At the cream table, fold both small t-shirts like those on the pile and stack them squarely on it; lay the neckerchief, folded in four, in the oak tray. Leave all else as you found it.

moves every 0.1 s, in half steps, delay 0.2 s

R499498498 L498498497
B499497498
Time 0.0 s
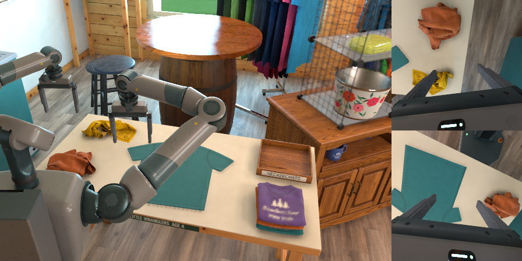C533 R443709548500600500400500498128e519655514 L353711607500600500400500498128e299656542

B498488493
B496475487
B494462481
B492452475
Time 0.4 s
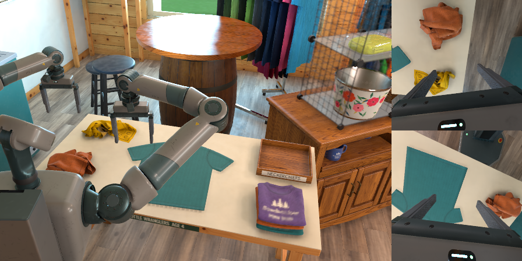C533 R446709547501600500400501499128e522655512 L357711607501600500400501499128e302656542

B491444471
B489438468
L499498498 B488435466
B488435465
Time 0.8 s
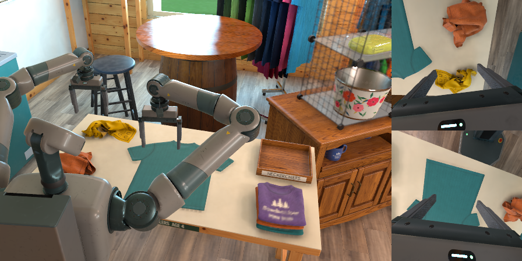C533 R477709539500600500400500506128e546655500 L392711605500600500400500506128e328656545

B489437466
B490441468
B491448472
B493458477
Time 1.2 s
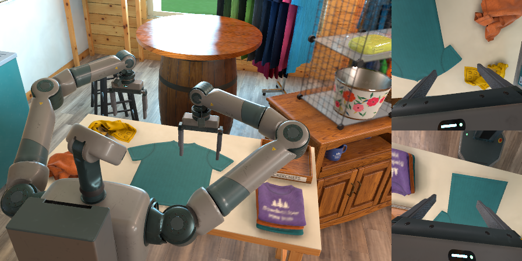C533 R515709524500600500401500516128e579655479 L437711599500600500401500516128e367656545

B495469483
B497481490
hold
hold
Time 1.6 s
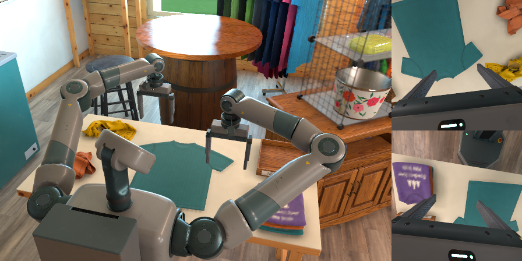C533 R537709514499600500403499522128e600655463 L464711593499600500403499522128e394656543

hold
hold
hold
hold
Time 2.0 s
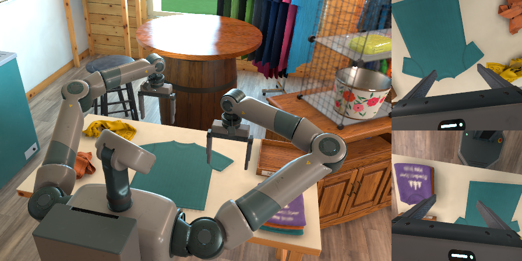C533 R537709514500600500403500522128e602655461 L464711593500600500403500522128e396657543

hold
hold
hold
hold
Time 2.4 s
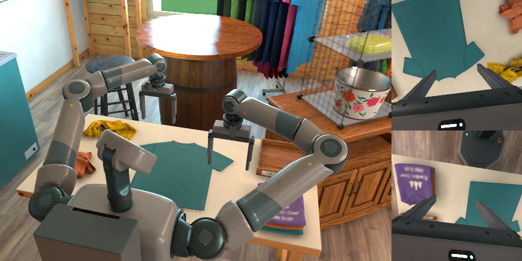C533 R538709513500600500403500523128e603655461 L465711593500600500403500523128e397656543

hold
R474498500500500500496 L492498499500500500496
R446500502500498500488 L484500499500498500488
R408502505 L476502501
R383506509500498500493e434464574 L468506505500498500493
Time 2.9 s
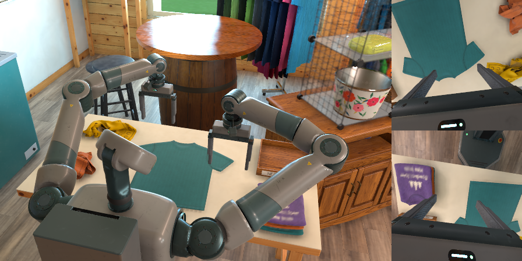C533 R537709513500600500403500523124e602655462 L465711593500600500403500522124e396656543

R371510509500498500500e421460581 L465510504500498500500
R371514509500498500492e416464581 L464514503500498500492
R375520508e414474582 L466516501
R379524508501496502492e413482577 L467520503500498500492
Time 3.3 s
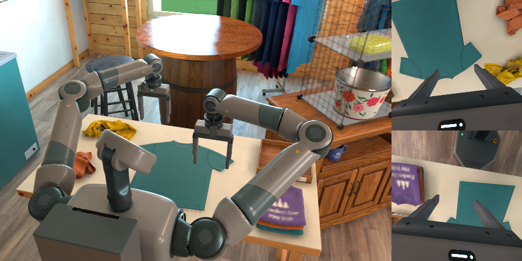C533 R519710515500600500402500521109e592649473 L460712594500600500402500521109e392657543

R384528507e412488573 L467524503500496500500
R388530506501496502492e411494569 L467528503500496500492
R394534506e412500566 L467532503
R396538507501498502492e414504562 L467534503500498500492
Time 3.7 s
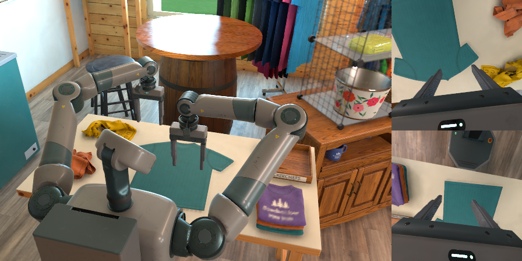C533 R497715517501600500402501520093e576644487 L454716595500600500402500520093e387659544

R401540506501498502500e416508558 L468536502500498500500
R404542504501496502493e416512555 L468538502502496499493
R408544503e418516551 L468540502
R414546503501498502492e420520547 L467544503500496500492
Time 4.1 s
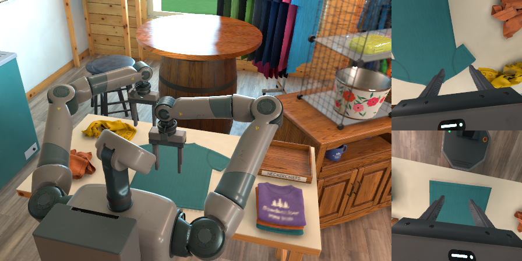C533 R479721518501600500402501518077e560644498 L448722596500600500402500518077e381662544

R417550504501498502500e422524543 L470546503
R421552503501496502490e423528542 L470548503500498500490
R426556502e425530538 L470552503
R430562501501498502489e430536537 L468560502500498500489
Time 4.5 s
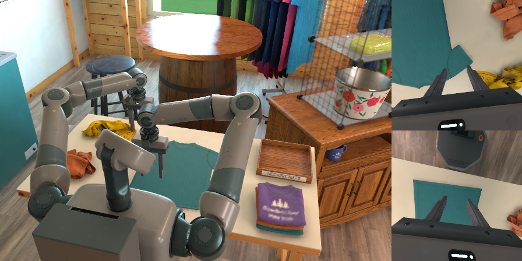C533 R463730519501600500401501517062e545646506 L442730597500600500401500516062e375666544

R436578502e431546535 L468574502
R441586503501500502494e436552535 L473586501500500500494
R454582500e445550530 L476582501
R466564499e462540522 L481564502
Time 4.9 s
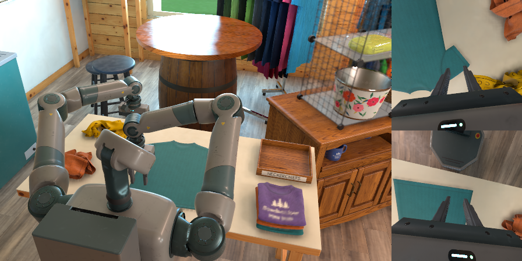C533 R450741520501600500401501515041e531652512 L437741597500600500401500515041e370671544

R482538496 L492536499
hold
hold
hold
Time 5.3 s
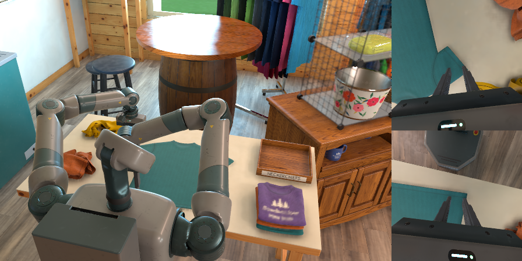C533 R443754520500600500401500515035e523658517 L433753598500600500401500516035e367678545

R502498499
L499498498
hold
R503496498 L500496497
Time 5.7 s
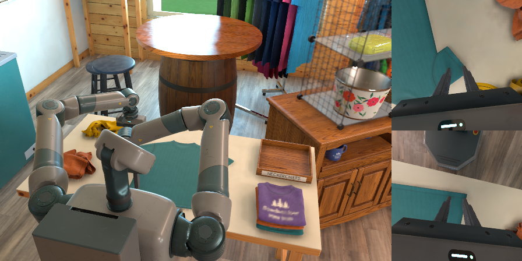C533 R443754520500600500401500515035e523659517 L433754598500600500401500516035e367678545

hold
L502494496
hold
hold
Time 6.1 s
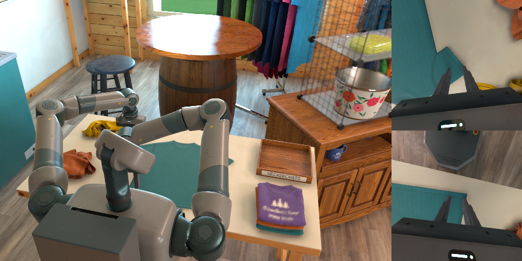C533 R443754520500600500401500515035e523659517 L433754598500600500401500516035e367678545

L500498497
hold
R500504497 L502504499
R500512497 L502514499
R501522494498500501500 L504522499
R501526494 L504528499
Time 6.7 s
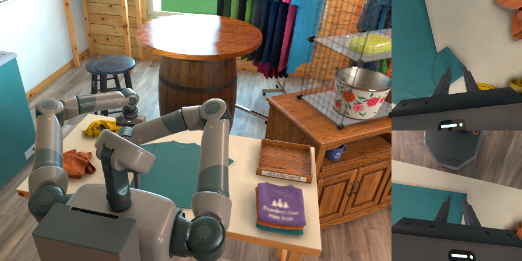C533 R443754520500600500401500515035e523659517 L433754598500600500401500516035e366678545

R501522494 L504522499
R499512496500500500500
L502502499
hold
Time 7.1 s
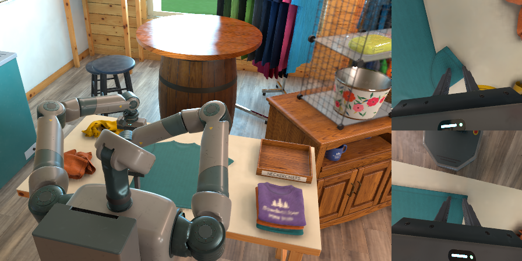C533 R443758520500600500401500515035e523662518 L433758598500600500401500516035e367680546

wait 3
R502500499
R502502499 L502502499
L502504499
R502502499
hold
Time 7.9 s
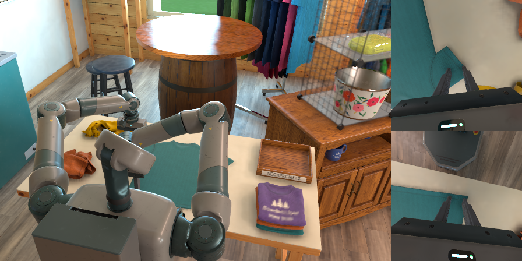C533 R443759520500600500401500515035e523662518 L433759598500600500401500516035e367680546

R502504499
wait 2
R502504499500500500494 L502504499500500500494
hold
R502502499500500500490
hold
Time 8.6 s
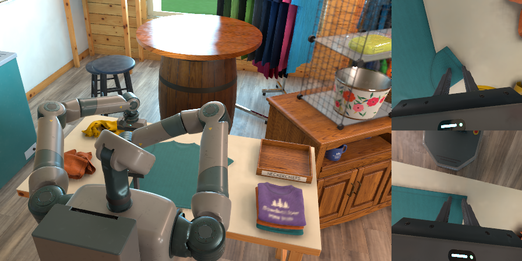C533 R443759520500600500401500515029e523662518 L434759598500600500401500516029e367681546

R500504497500500500505 L500504497500500500496
hold
hold
hold
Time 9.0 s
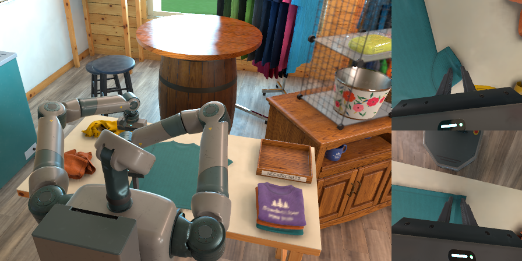C533 R443759520500600500401500515026e522662518 L434759598500600500401500516025e368681546

R502502499500500500494 L499502498500498500495
hold
L499504498
R502504499
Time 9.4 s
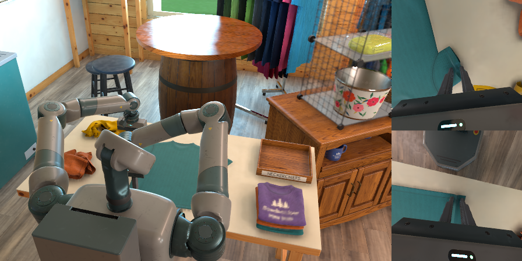C533 R443759520500600499401500515020e522662518 L434759598500600500401500515021e367681546

R502504499500500500496 L500504497500500500496
hold
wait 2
R500502497501500502495 L500506497500500500494
hold
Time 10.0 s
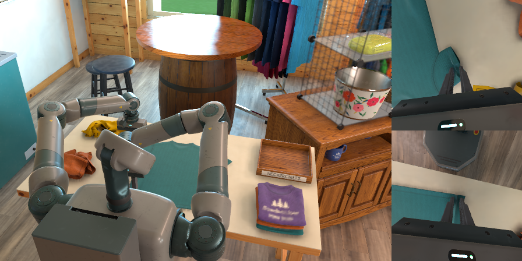C533 R443759520501600499401501515016e522662518 L433759598500600500401500515017e367681546

R502504499 L500504497
hold
R502504499500500500497 L500504497500500500497
R502504499500500500505
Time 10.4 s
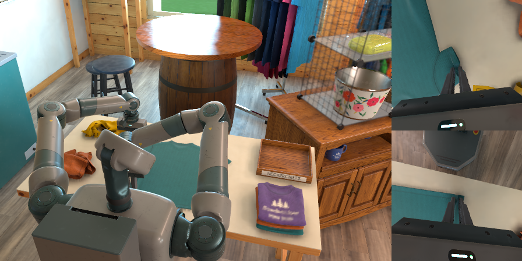C533 R443759520500600500401500515012e523662518 L433759598500600500401500515011e367681546

hold
R500502497
R500504497500500500505 L500506500500500500497
hold
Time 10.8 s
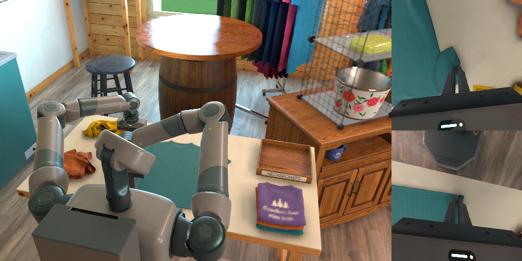C533 R443759520500600500401500515007e523662518 L434759598500600500401500515008e367681546

R500504497500500500509 L500504497500500500503
hold
R502502499500500500490 L499504498500500500495
hold
R500504497
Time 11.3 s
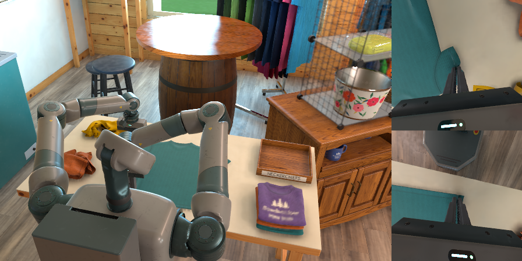C533 R443759520500600500401500515005e522662518 L434759598500600500401500515005e367681546

hold
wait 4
R502500499501500504500 L502494499502500503500
R503494498501500507500 L503480498505500506500
R503488498501500512500 L509460498507502509500
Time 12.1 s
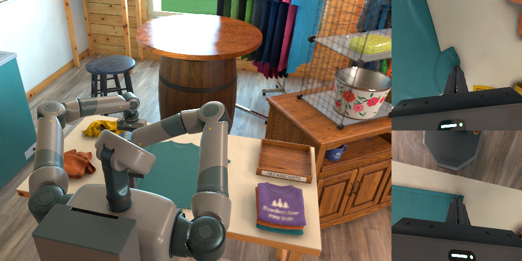C533 R443759520500600500401500515003e522662518 L433759598500600500401500515003e367681546

R505480496502500516500 L515442496510502513500
R508476497503500518500 L521436494511500514500
R509476495503500518500 L527438492511500514500
R510478497503500518500 L532442493511498514500
